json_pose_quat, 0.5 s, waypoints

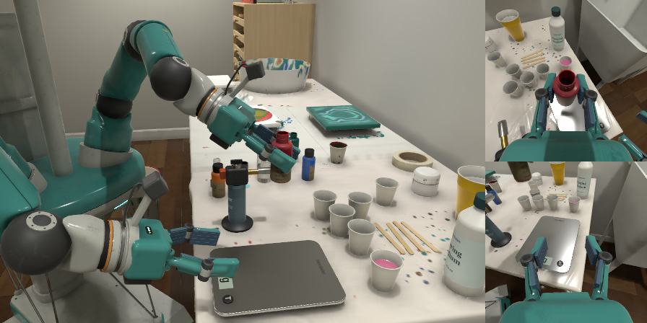R 751 -126 135, 47 81 -34, 87 -50 0, 64. L 757 44 226, 81 30 -51, 34 -94 -1, 33. Camera 1044 -456 473, -55 73 -41, 80 60 -1
{"right": {"position": [0.751, -0.126, 0.135], "rotation": [0.288, -0.709, -0.409, -0.496], "gripper": 0.064}, "left": {"position": [0.757, 0.044, 0.226], "rotation": [0.089, -0.856, -0.148, -0.488], "gripper": 0.033}}

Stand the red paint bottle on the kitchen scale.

{"right": {"position": [0.751, -0.126, 0.136], "rotation": [0.289, -0.709, -0.409, -0.496]}, "left": {"position": [0.784, 0.017, 0.137], "rotation": [0.067, -0.858, -0.113, -0.496], "gripper": 0.032}}
